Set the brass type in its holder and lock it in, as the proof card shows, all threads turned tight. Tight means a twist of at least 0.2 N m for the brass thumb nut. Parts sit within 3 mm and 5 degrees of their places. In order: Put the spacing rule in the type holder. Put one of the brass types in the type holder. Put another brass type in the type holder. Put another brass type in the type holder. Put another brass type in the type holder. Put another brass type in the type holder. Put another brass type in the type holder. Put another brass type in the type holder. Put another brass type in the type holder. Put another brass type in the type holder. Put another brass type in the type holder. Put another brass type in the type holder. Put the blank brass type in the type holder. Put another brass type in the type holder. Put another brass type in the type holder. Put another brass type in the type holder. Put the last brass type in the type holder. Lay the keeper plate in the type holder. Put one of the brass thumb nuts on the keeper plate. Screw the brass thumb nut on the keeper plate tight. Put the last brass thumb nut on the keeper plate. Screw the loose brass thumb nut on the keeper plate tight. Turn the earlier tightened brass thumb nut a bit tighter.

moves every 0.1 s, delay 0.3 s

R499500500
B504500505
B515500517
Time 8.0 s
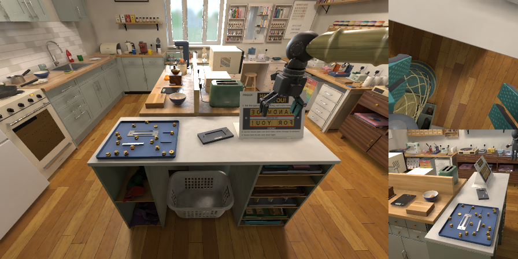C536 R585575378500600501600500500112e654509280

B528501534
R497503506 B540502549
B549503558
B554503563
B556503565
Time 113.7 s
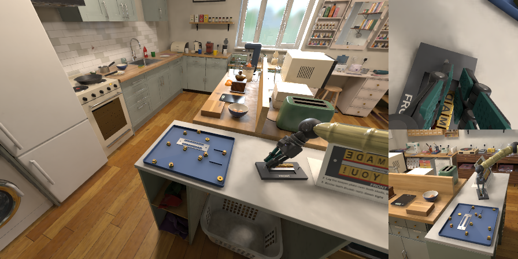C536 R598644377454589500502501600014e678559275

hold
hold
R500498499
R500494499
R500486500501500499500
R498480501
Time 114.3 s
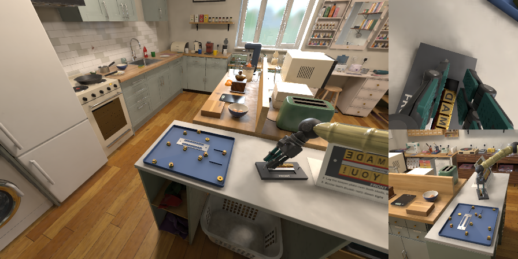C536 R598644377454589500502501600024e677559275

R493480505500503498500
R486484511499508497500
R475491521499515495500
R465497530499522493500
R457500537498526492500e466463549
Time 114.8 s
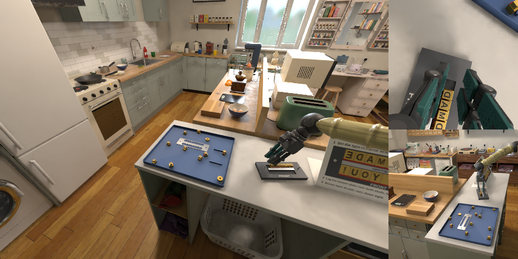C536 R597637378455589502504500600024e677557274

R454501540498528492500e460467554
R453501541498530494500e454468555
R455501541498531496500e448467553
R455500542499531497500e442468551
R453500544500532498500e436470549
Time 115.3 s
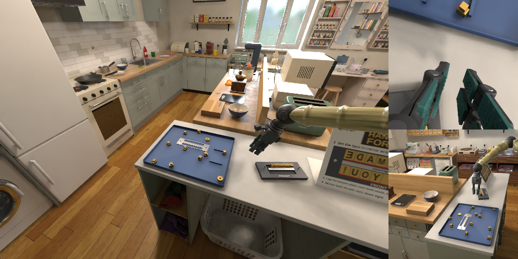C536 R579634395470594514543501590024e663541295

R451500545501534499500e431473547
R451500545502535500500e427476543
R452500544504534501500e425478537
R454499541506533501500e423480532
R456498538508532500500e422482526
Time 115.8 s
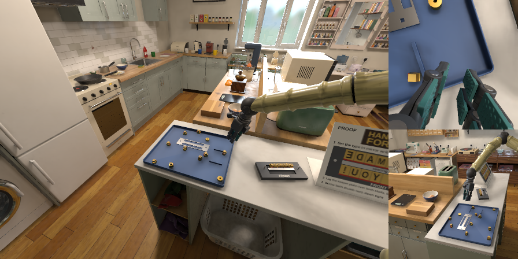C536 R554635418485596524586500551024e631524323

R459498535509529499500
R463499531509526499500
R467498526509523499500
R472498522508520498500e440499509
R477499518507516497500e450503507
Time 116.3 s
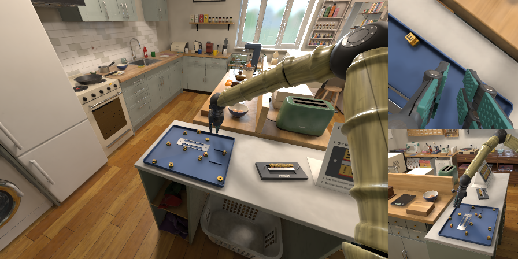C536 R530634440503593537600500493024e590515339

R480500515506513497500e457505506
R484500512505511498500
R486502510505509498500
R490506507504507498500
R492508505503505499500
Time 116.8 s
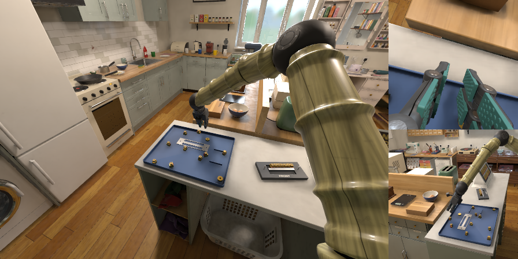C536 R516634451520587544592499460024e561515345

R495507503
R498504502501501499500
hold
hold
hold
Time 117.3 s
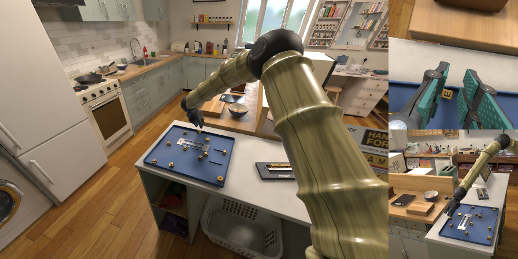C536 R511637455527584547586500449024e549519346

R500501499
R500503500
R500507500
R500511500
R500513500
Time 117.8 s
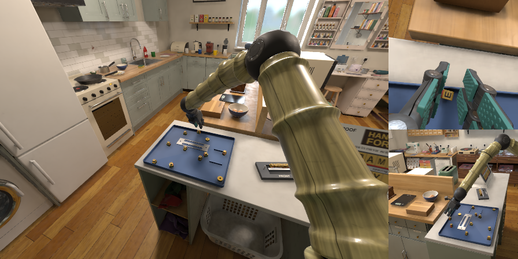C536 R511638455528584547586500449024e548520347

R500512500
R500508499e502505503
R500503499
hold
R500500500
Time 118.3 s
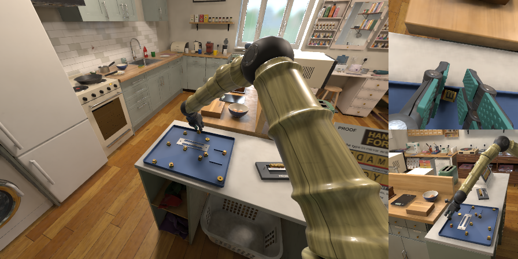C536 R511644455528584547586500449024e546523348

R500500500500500500485
R500500500
hold
hold
hold
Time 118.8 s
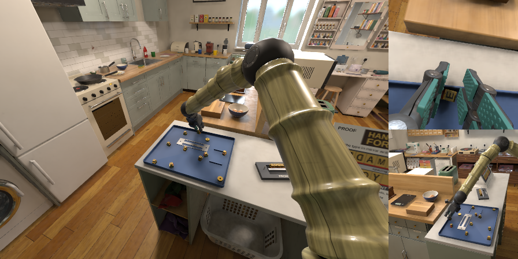C536 R511644455528584547586500449020e547523348

R500500500500500500495
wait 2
R500498500
R500494500
R499486499
R499479499
R501475499
R503477498499499501500e514488494
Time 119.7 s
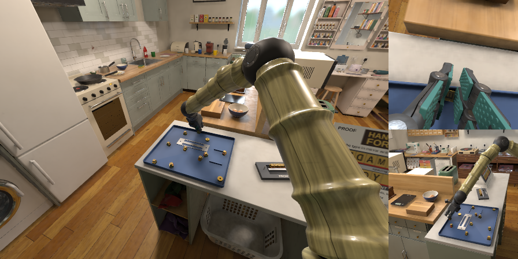C536 R511643455528584547586500449013e547523348

R509483494497494502500
R516491488494489503500
R526496480492482504500
R533499474490476504500
R539501468489472503500e571492485
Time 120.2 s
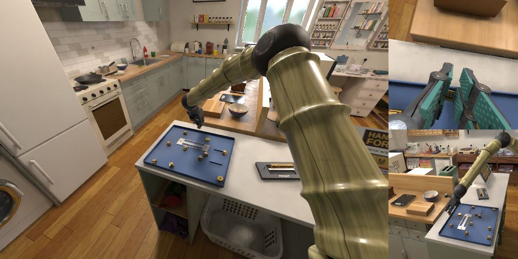C536 R513632454525585546588500452013e553516345

R541502465489470502500e560489480
R541501462490468501500e552486476
R541500460492468500500e549488475
R543500458494467499500e549489472
R545501457496466499500e549491470
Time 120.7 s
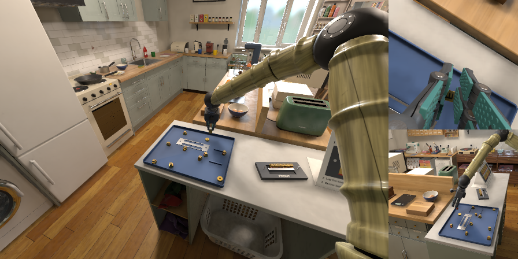C536 R530632439502593537600500495013e584510337

R545500456498466500500e550493467
R545499455500467501500e553495464
R545499455501468502500e555501462
R545499455502468504500e559507458
R543500458503470505500e558513457
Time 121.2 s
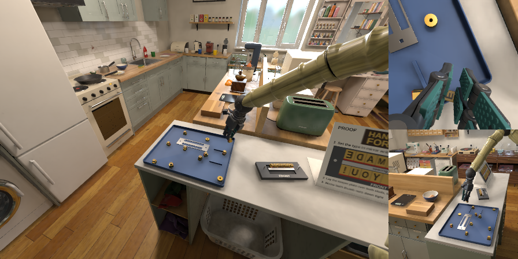C536 R553632417484595525584500554013e611503321

R539499462503473506500e553517459
R534499466502476507500e551524461
R529499471501479507500e550533464
R526499476501482507500e546537468
R522500480501485507500
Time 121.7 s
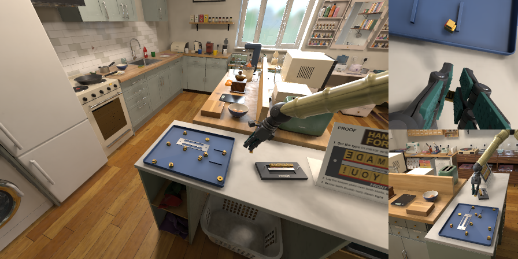C536 R576632394465592517543499590013e641507299

R518501484501488506500
R514503487500490504500
R511506490500492503500
R508511492500494503500
R506512494500496503500
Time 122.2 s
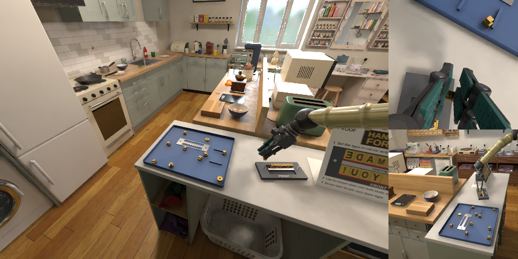C536 R589632382450586507513500599013e663525282

R504508496
R501503498500499500500
hold
R499500500
hold
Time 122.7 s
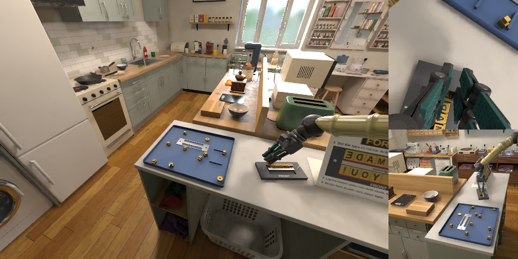C536 R594637378445584502503500600013e668533279

hold
R499500500
R498501501500499500500
R498503501
R500504500
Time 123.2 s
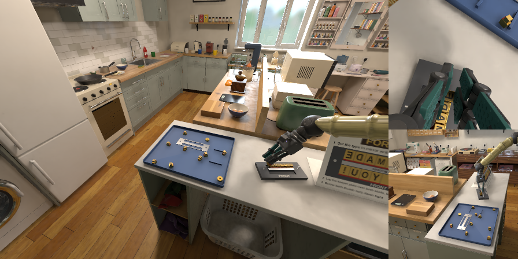C536 R594637378446584501502500600013e668534279

R501504499
R501504498
R501504498
R501503498
R501502499
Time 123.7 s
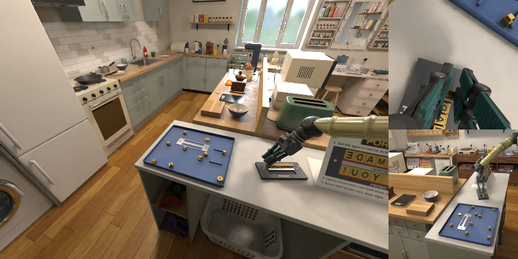C536 R594639378446584501501500600013e668534280

R501502500
R500502500
R500504500
R500504500
R500504500
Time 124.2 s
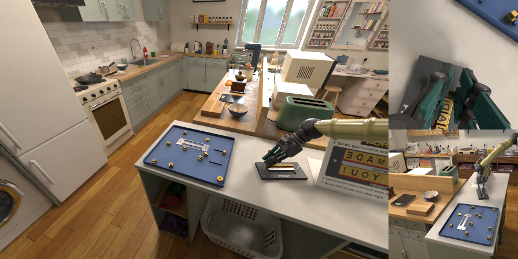C536 R595641377445584501501500600013e669535280

R500503500
R500503500500500500500
hold
hold
R500500500
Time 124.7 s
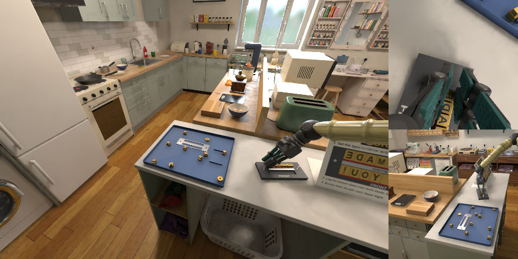C536 R595643377445584501501500600013e669536281

hold
hold
hold
R500500500500500500510
hold
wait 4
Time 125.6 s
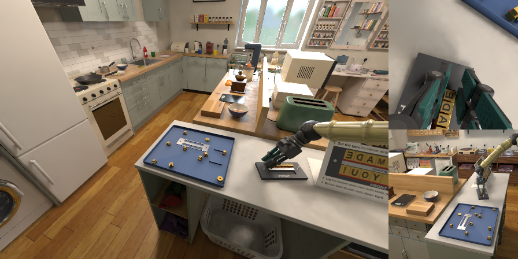C536 R595643377445583501501500600023e669537281

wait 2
Re504508498
R498499500e509518495
Re512525492
Re512526491
Re510526493
R499499500500499500500e509524494
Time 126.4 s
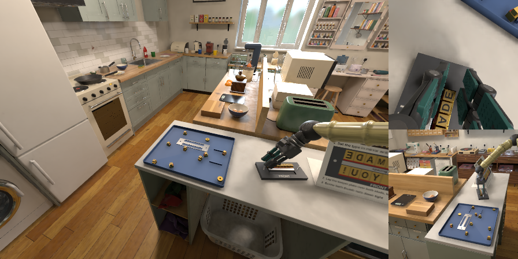C536 R595643378445584501501500600024e671540280

Re509524493
R499500500e507522495
Re506521495
hold
hold
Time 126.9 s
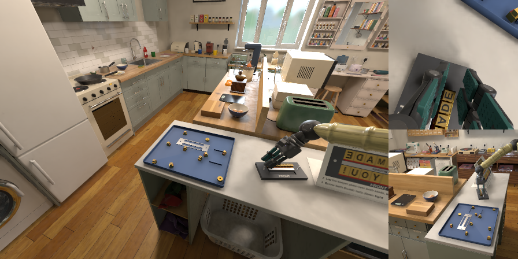C536 R595643378445584500501500600024e676553276

hold
hold
hold
R499498500
R499495500
R499488500
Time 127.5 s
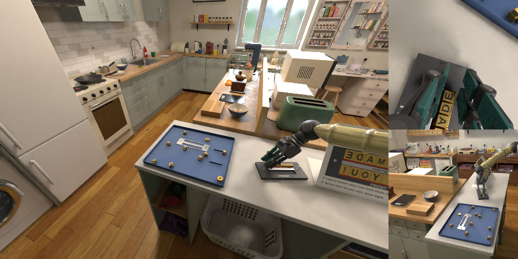C536 R595643378445584500501500600024e677559275

R499482500500501500500
R496481502500503499500
R491483505500506498500
R480489513499514497500e495488508
R471495520499521496500
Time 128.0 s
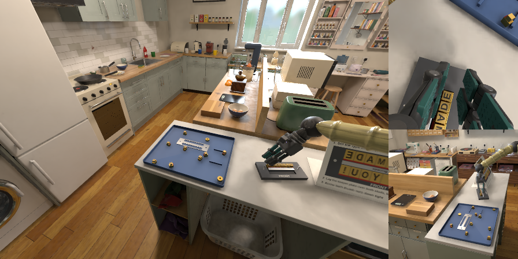C536 R595637378445584501502500600024e677558274

R464500525499525495500
R460500528499528494500
R459500528498528494500
R462500527497526494500e459457543
R464501526497525495500e454461543
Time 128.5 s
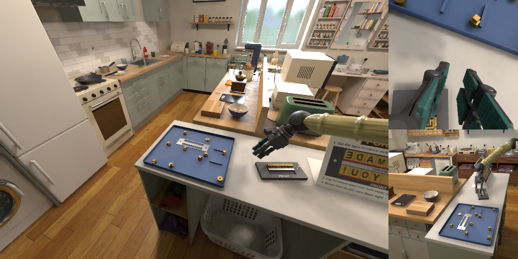C536 R581634388454587516535501594024e672548281

R465501526497524496500e446459543
R463500528497524496500e438458544
R462500528497524495500e434464543
R460500529496524495500e429470542
R458501531495525496500
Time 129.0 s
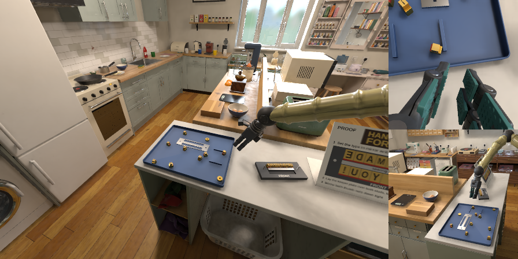C536 R561634402473592528574501567024e648525305

R454501534494525497500
R451501535493525498500
R449501536493525498500e430507536
R449501537493524498500e435515534
R450501536493522499500e440521530
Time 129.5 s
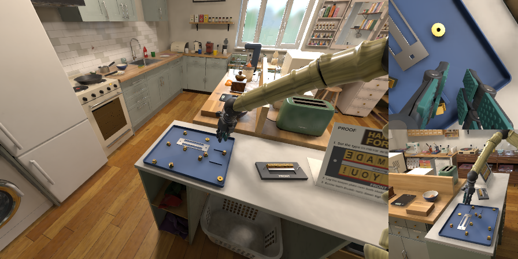C536 R539635419492596526596501527024e611511327

R453501533494519500500e446524526
R457502529495516501500e452526522
R460501527496514501500e458526518
R466501523496511501500
R471501520497509501500
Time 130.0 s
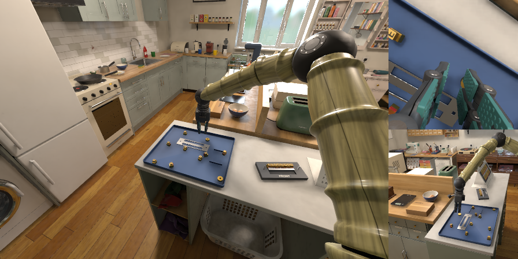C536 R512635438502599513599500486024e577520345

R475500517498507501500
R478500514498506501500
R482501511498505501500
R486503509499503501500
R489505508499502501500
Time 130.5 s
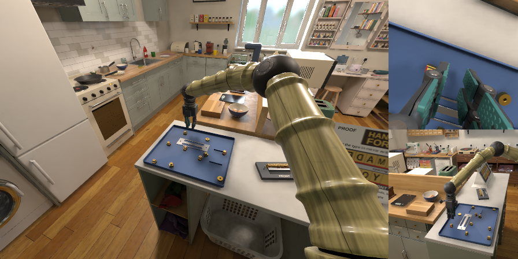C536 R496636450502600505595500468024e557533353

R491509506499502501500
R493510504
R497507503500501500500
R499504501
hold
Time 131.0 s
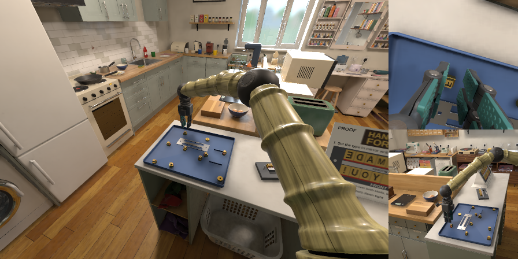C536 R489639454500600501593500463024e548542356

hold
hold
R500500500
R500502499501501500500
R501507499
R501511499
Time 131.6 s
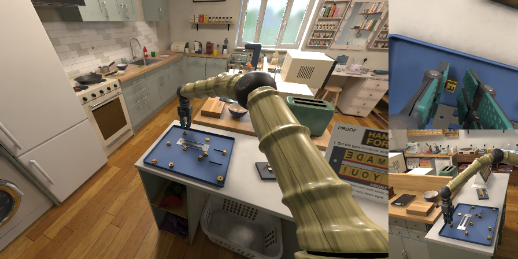C536 R489640455500600501593500462024e547544357

R500513500e501509503
R499512500e501509503
R500508500
R500504499
hold
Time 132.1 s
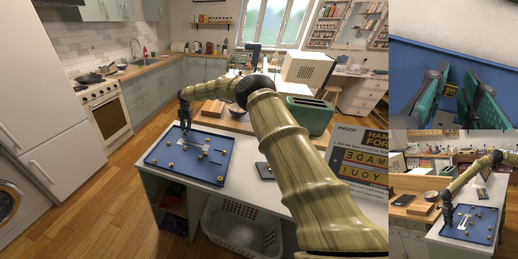C536 R489645454500600502592500461024e547546357

R500500500
R500500500500500499485
R500500500
hold
hold
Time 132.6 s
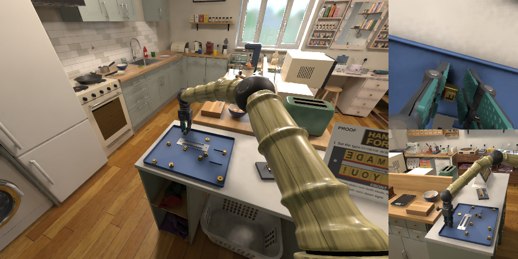C536 R489647454501600502592500461024e547547357

hold
R500500500500500500495
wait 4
R500497500
R500494500
R500486499
R500479499
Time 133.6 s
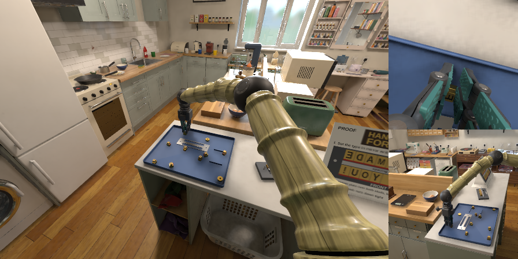C536 R489647455501600502592500461013e547548357

R501474499
R503475498500499500500
R509483494500496500500
R518490489500492500500e525484496
R530495482499487500500
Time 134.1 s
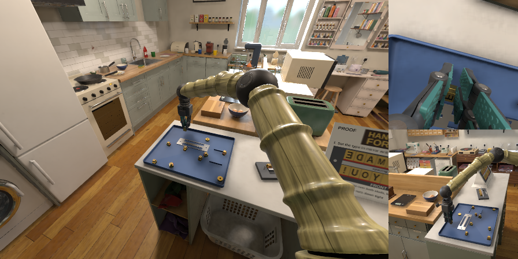C536 R489638454501600503592500461013e547542356

R540498476499483501500
R547499471499480501500
R551499467499478500500e559480485
R553499466499477500500e561483482
R553499466499477500500e559486480
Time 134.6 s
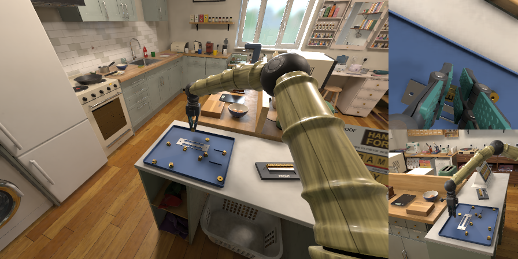C536 R504634445500600503599500483013e563532352

R552499466499477500500e557489478
R552499465499476499500e557492476
R552499465499477499500e556495474
R553500464499477500500e556497471
R553500464498477500500e555500469
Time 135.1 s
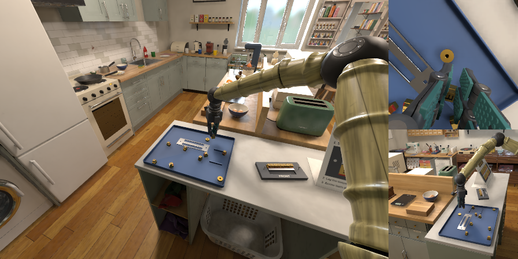C536 R532634427499600503597500526013e594522342

R554499464499477499500e555502466
R554500463499477499500e554505463
R554500463499476499500e553508460
R554499463499477500500e552510457
R554500463499477500500e551513454
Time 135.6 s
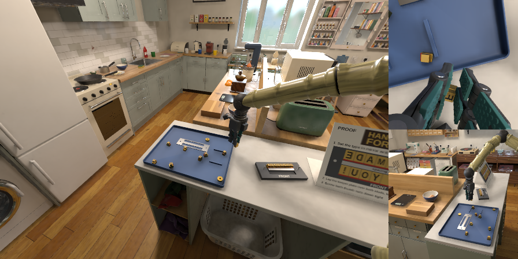C536 R560634407499600503577499564013e625521325

R554500463499477499500e547516453
R551500465499479499500e543518453
R546499469499481499500e537518456
R542499472499483499500e532519459
R536500475499485499500e526519464
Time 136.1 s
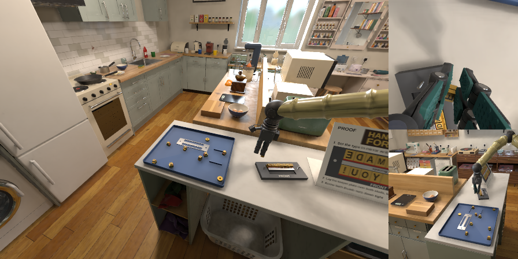C536 R589634388498600502543499591013e653527301

R531500479499487499500e522519468
R526500483499489499500
R522500486499491499500
R519501488499493499500
R515504490500494499500
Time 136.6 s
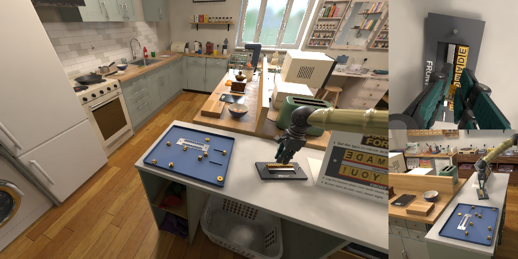C536 R609634374497600501515499599013e670538278

R511509492500496500500
R508512494500497500500
R505510496499498499500
R502506498
hold
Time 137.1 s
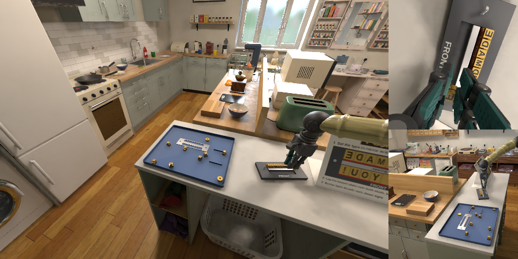C536 R617637368498600501504499600013e676545269

hold
hold
R500500500
R500500500501499500500
R501501500
R502503499501500500500
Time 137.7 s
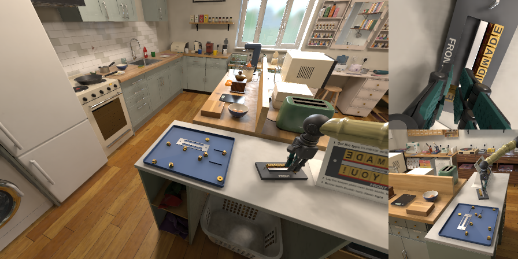C536 R619640367498600500502500600013e677546268

R501504500
R500505500501500500500
R500504501
R500504501
R500503502
